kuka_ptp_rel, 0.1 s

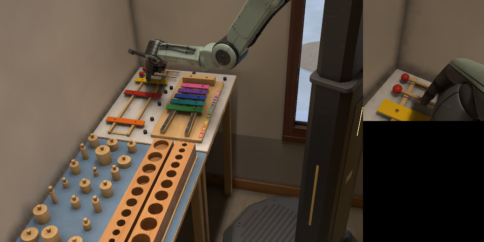R joints -5 24 60 -40 -58 93, 749 -49 790, 34 7 -94, 36 -93 7, 21, tips 19 29 149, 20 84 150, 8 53 89, -13 48 79. Torso joints 711. Base. Camera -510 1148 1814, 54 -59 -60, -77 -63 -8

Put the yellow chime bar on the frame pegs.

PTP_REL {A1 0.30, A2 0.35, A3 -1.09, A4 -0.20, A5 0.77, A6 0.29}
GRIP(19.6)
SET_thumb({thumb_x 0.0, thumb_y -1.0, thumb_z 0.0})
SET_index({index_x -0.9, index_y 0.4, index_z 0.1})
